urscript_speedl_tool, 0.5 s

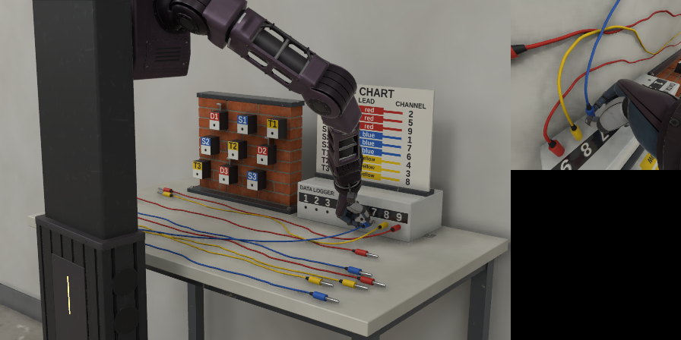R 270 522 1759, 74 63 22, -64 56 53, 2, tips 13 29 104, 13 50 105, 5 37 55, -9 35 49, -18 34 44. Base. Camera 561, 0 22 98, 100 0 0

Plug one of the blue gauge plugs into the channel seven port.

speedl(in_tool([-0.018, -0.002, 0.015, 0.00, 0.00, 0.00]), a=5)
rq_move(254)
set_thumb([0.001, 0.016, -0.007])
set_index([0.003, -0.017, -0.007])
set_middle([0.000, 0.002, -0.003])
set_ring([0.000, 0.002, -0.004])
set_little([-0.001, 0.002, -0.002])
set_base([0.000, 0.000, 0.000])
